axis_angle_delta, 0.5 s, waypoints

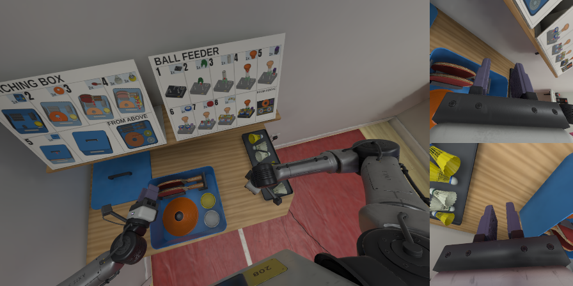R 260 -219 1018, 0 0 -100, -50 87 0, 19. L 360 176 1146, 86 -38 -34, -8 -76 65, 36. Base. Head -21 67. Camera 215 -21 1735, 37 -14 -92, -35 -94 0

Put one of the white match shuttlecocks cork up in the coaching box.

right position: -0.1 -0.2 -7.9
left position: 0.0 -0.3 -7.9
base: 0.0 0.1 0.0
